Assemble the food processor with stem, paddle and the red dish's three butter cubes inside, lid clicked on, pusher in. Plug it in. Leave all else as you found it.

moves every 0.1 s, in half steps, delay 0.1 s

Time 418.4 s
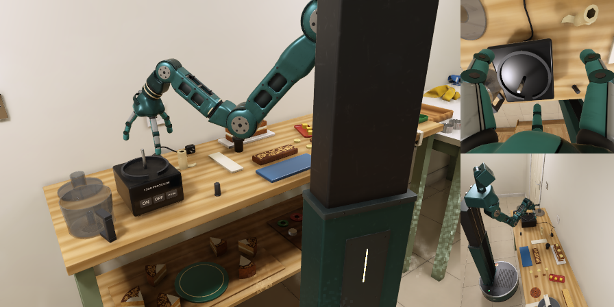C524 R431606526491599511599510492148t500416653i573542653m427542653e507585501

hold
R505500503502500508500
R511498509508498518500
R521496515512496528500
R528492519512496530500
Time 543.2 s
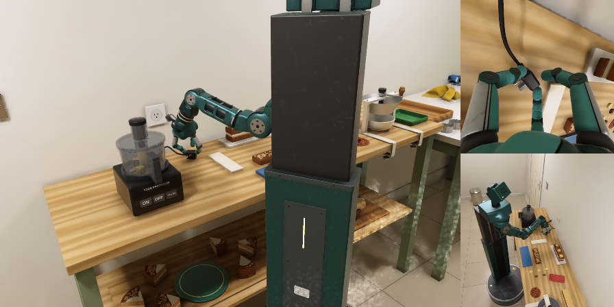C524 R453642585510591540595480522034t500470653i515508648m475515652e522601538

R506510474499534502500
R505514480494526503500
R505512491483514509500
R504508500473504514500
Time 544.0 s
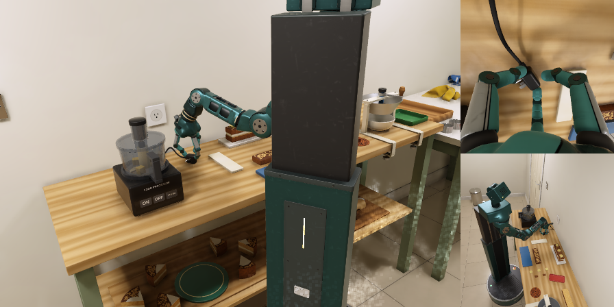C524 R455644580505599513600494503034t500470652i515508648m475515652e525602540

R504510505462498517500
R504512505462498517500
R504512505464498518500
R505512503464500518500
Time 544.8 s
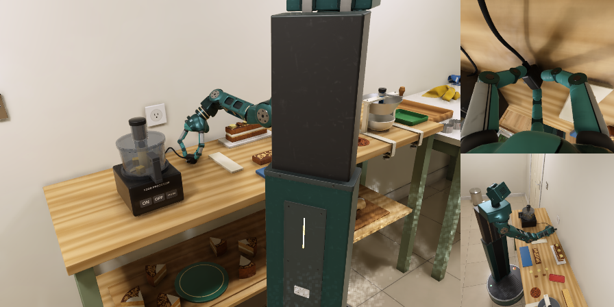C524 R455647580480591463598522501034t500470652i515508648m474515652e530598554

R502510501469500517500
R502510501476500514500
R502508501486500508500
R502504501494500503500
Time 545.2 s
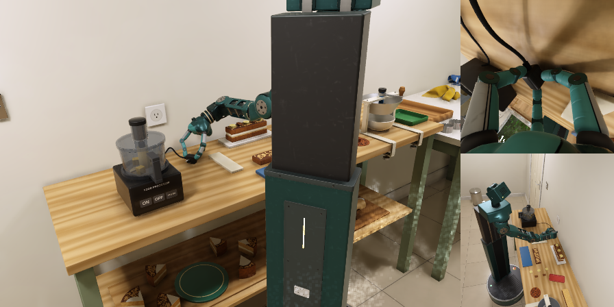C524 R455648580471579446595531495034t500470652i515508648m474515652e531593562

R500504500
hold
hold
R500494500t500513495i497498499m515490494
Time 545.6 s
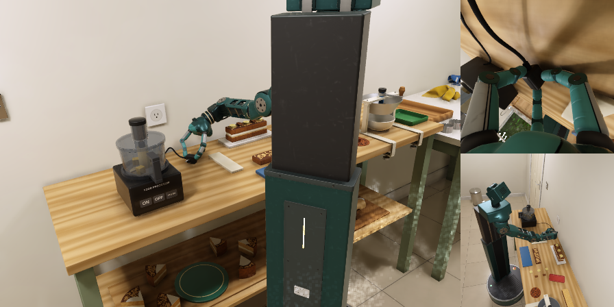C524 R455648580471578444595531494034t500470652i515508648m474515652e530592563

R500484500t500523490i486492492m526484486
R500478500503498502500t500532483i476486482m537478475
R497474501508498502500t500532483i480488484m537478474
R488472505520494505500t500533483i487492491m539477474
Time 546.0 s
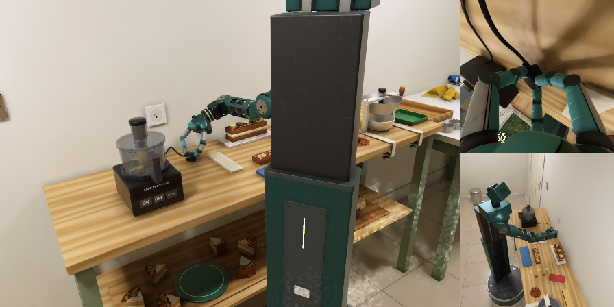C524 R455645580471579446595532496025t500472652i504502642m475514652e531593562

R477470507534488509500m539477474
R469470510547482511500m539477474
R466474510555480514500
R466476510559478514500
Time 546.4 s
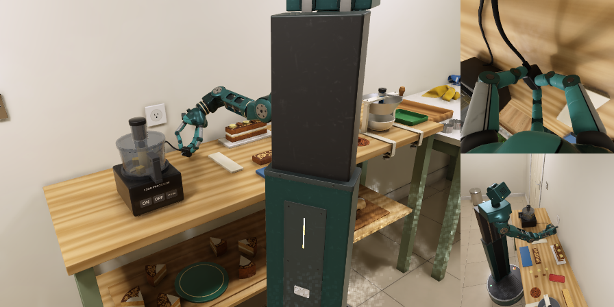C524 R450639582470589465592537514025t500472652i504502643m475514652e530595558

R466476510559476514500
R470478508557476513500i487492489m539477473
R472480509558476511500
R474482508558476511500
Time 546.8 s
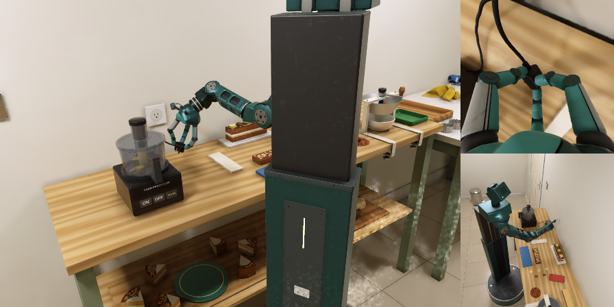C524 R443635585464593499583533544025t500472652i504502643m475514652e528598552

R475482506558474511500
R478484506559474509500
R479484504558474508500m538476474
R480484502559472507500m538476474
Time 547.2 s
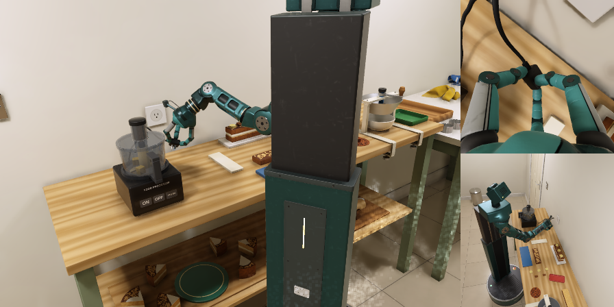C524 R438631588454584530571514569025t500472652i504502643m475514652e528602546

R482486503559472507500m538476474
R484486504559472507500m538476473
R486488504557472506500m538476473
R487486502558470504500m538476473
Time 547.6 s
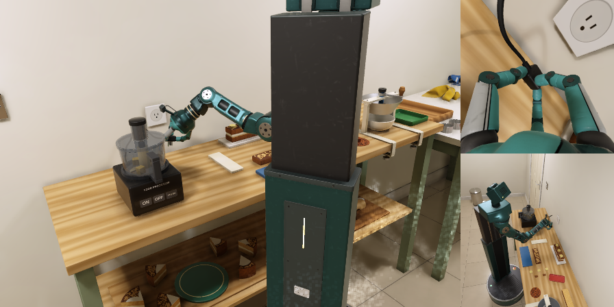C524 R433627589440561552553481583025t500472652i504502643m475514652e531606540

R489488503559470502500m538476473
R492486502559472502500i486492488m538476473
R493488500557472501500m538476473
R493488500558470500500m538476473
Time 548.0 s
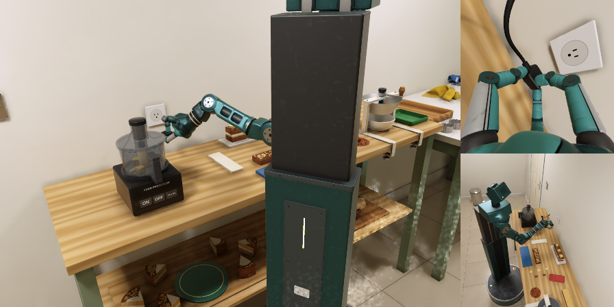C524 R431624590429539559539452578025t500472652i504502643m475514652e533609537

R495488501558470500500m538476473
R497488501558470497500m538476473
R498488499558470497500m538476473
R500486500559470495500t500530485i488493490m536477476
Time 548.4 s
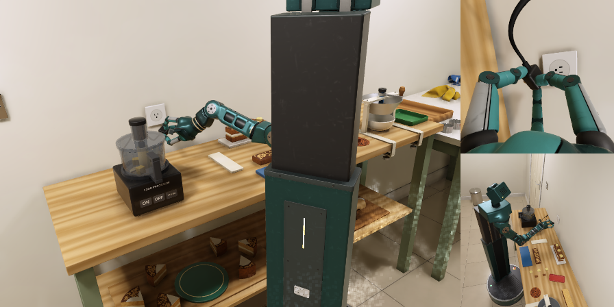C524 R429621590415513552522419555025t500472652i504502643m475514652e537611535

R501486498559470495500t500525490i494497496m529481484
R503486499557470494500t500524490i495497496m528481484
R504488498558470492500m528481484
R505486499559472491500m528481484
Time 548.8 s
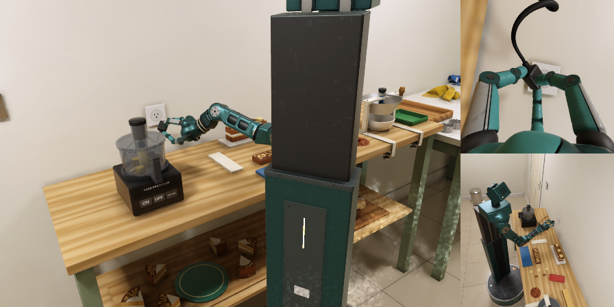C524 R429618589407499537511404526025t500471652i504502643m475514652e539612536

R505486499559472491500m528481484
R506484497557472490500m528481484
R508484498557472490500m528481484
R507486500555472489500m528481484
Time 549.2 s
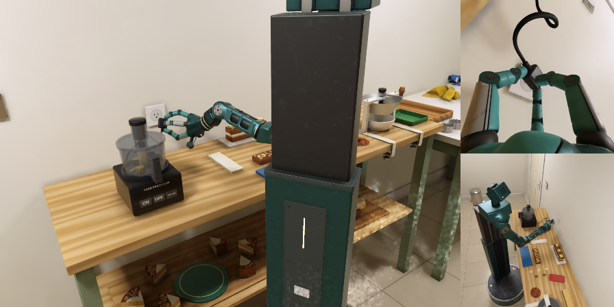C524 R430615588401494516503401485025t500471652i504502643m475514652e540612537

R506486501552474487500m528481484
R501490510541482489500m528481484
R494492518527488493500m528480484
R487496522514494496500i494497496m528480484
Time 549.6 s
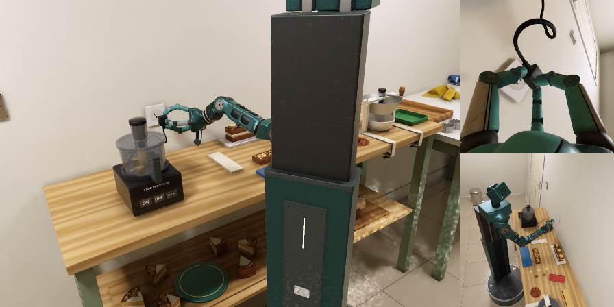C524 R431613589400499498501411454025t500471652i504502643m475514652e540611540

R485498526m528480484
R490500517m528480484
Rm528480484
Rm528480484
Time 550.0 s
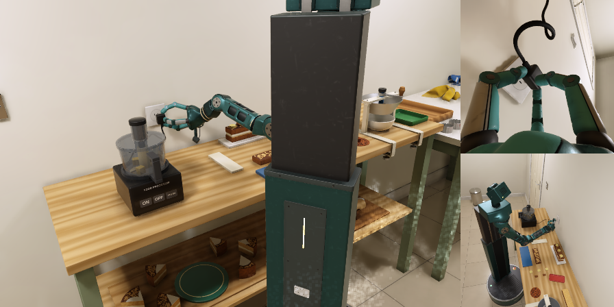C524 R429613593400501497501413451025t500471652i504502643m475514652e536608544

Rm528480484
Rm528480484
Rm528480484
R499498502500498500500i494497495m528480484
R497498505500496500500m528480484
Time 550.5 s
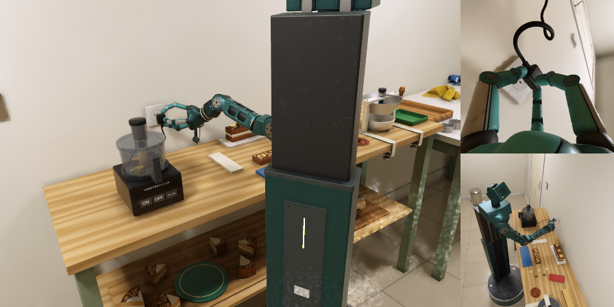C524 R429613593400500497501413451025t500471652i504502643m475514652e536608544

R495496509499494502500m528480484
R495496509502492501500m528480484
R497496510502494501500m528480484
R497498510500494500500m528480484
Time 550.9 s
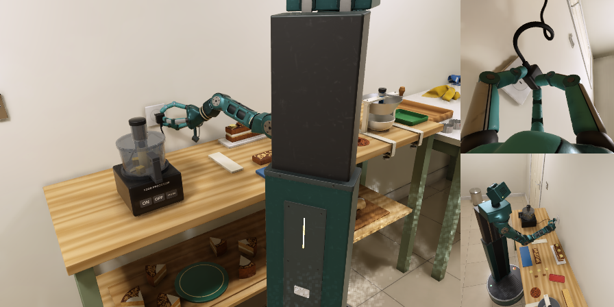C524 R428612594400500493504413451025t500471652i504502643m475514652e535606547

R495498509m528480484
R494496510m528480484
R494500510500498500500m527480484
R494500510m527480484
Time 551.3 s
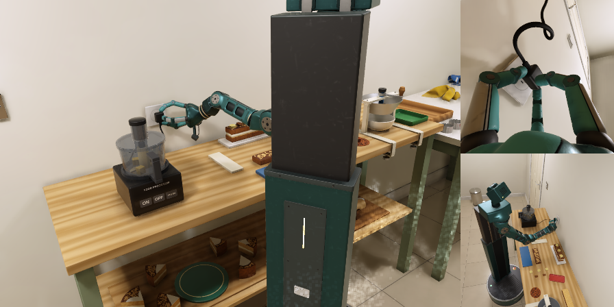C524 R427612596400500490505413451025t500471652i504502643m475514652e534604549

R494498510m527480484
R494500510m527479484
R492500509t500527488i491495493m531478481
R491498511t500530485i488493490m534476477
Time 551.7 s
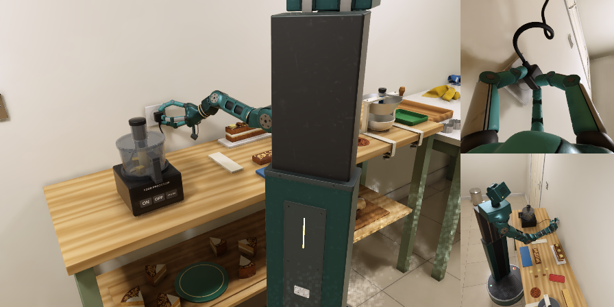C524 R425612598401500489506413451025t500471652i504502642m475515652e532602551

R490498513t500533483i485492488m537474474
R488498516m537474474
R488500516m537474474
R488500516m537474474
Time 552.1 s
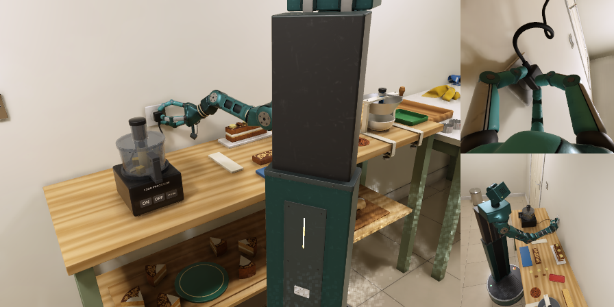C524 R425612599401500489505413451025t500472652i504502642m475514652e531600552

R487498518m537474474
Rm537474474
Ri486492490m539477473
hold
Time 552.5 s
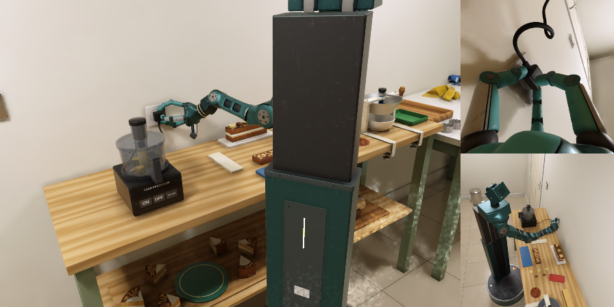C524 R424612600401500488505413451025t500472652i504502642m475514652e530599553

hold
R487498518
R485498521
R484498523
R483498525
R485500521
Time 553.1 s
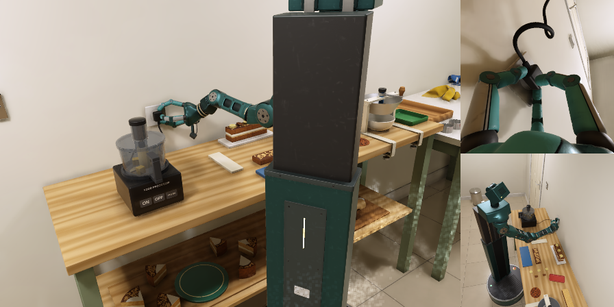C524 R424612600401500488506413451025t500472652i504502642m475514652e530598554

R484498523
R483498525
R482498527
hold
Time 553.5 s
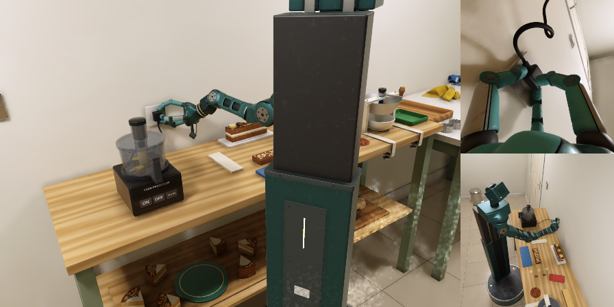C524 R424612601401500488506413451025t500472652i504503643m475514652e529597555

R481498528
hold
hold
R485498521
R489498514500500500500
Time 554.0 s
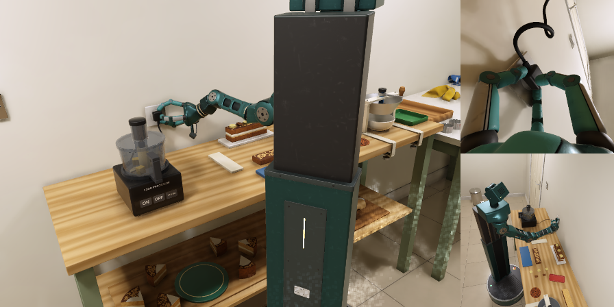C524 R424612601401500488506413450025t500472652i504503643m475514652e529597555

R494500506500498500500
R500500500t500525489i489494493m531482482
R501500498t500509497i496498498m512493496
R503500499t500499500i501500500m500500501
